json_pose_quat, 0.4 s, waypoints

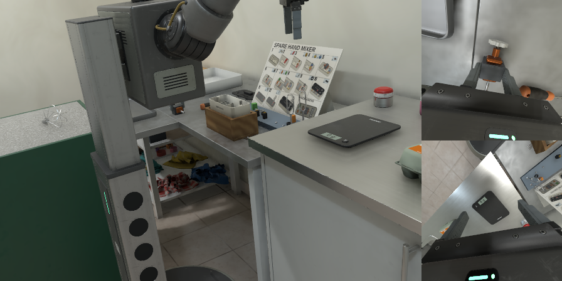R 380 -259 400, 0 0 -100, 46 89 0, 110. L 312 523 34, 0 0 -100, 100 0 0, 45. Base. Camera -366 -1213 568, 40 84 -36, 88 -47 -12
{"right": {"position": [0.380, -0.259, 0.400], "rotation": [0.001, 0.235, 0.972, -0.001], "gripper": 0.110}, "left": {"position": [0.312, 0.523, 0.034], "rotation": [0.000, -0.707, -0.707, 0.000], "gripper": 0.045}, "base": [0.000, 0.000, 0.000]}

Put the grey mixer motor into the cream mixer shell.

{"left": {"position": [0.313, 0.513, 0.060], "rotation": [0.000, -0.706, -0.708, 0.000], "gripper": 0.036}}
